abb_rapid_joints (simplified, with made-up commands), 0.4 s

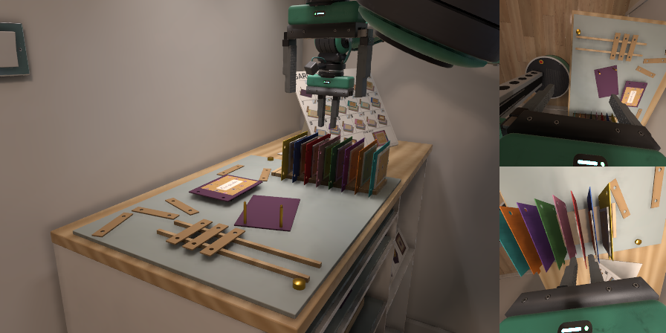R joints 104 17 -105 97 -79 78 -18, 557 5 147, 2 0 -100, 99 10 2, 22. L joints 119 79 -94 130 110 -105 -36, 386 369 276, -1 0 -100, 100 2 -1, 110. Torso joints 639. Base. Camera 94 936 335, 59 -76 -29, -79 -61 0
T_ROB_R: MoveAbsJ [104.1,16.7,-104.8,96.8,-78.9,77.7,-18.5], v10, fine, tool0;
T_ROB_R: g_MoveTo 21.7;
T_ROB_L: MoveAbsJ [118.6,79.3,-93.6,129.6,110.4,-105.2,-35.8], v10, fine, tool0;
T_ROB_L: g_MoveTo 110.0;
Set_torso [639.1];
Set_base [0.0,0.0,0.0];

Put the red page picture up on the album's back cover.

T_ROB_R: MoveAbsJ [103.7,16.3,-106.0,96.6,-79.3,76.4,-18.4], v30, fine, tool0;
T_ROB_L: MoveAbsJ [118.5,79.3,-93.6,129.6,110.3,-105.1,-35.8], v10, fine, tool0;
Set_base [0.0,-0.2,0.0];
